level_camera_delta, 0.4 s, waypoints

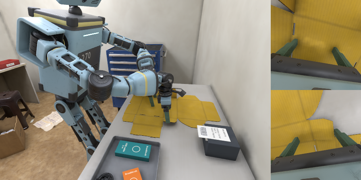R 158 477 667, 15 99 0, -23 3 -97, 110. L 102 502 862, 21 98 -5, -24 0 -97, 110. Base. Camera 518, -2 44 90, 100 5 0

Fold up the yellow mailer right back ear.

R501493502502500500500 L499511501500500501501 B500500500
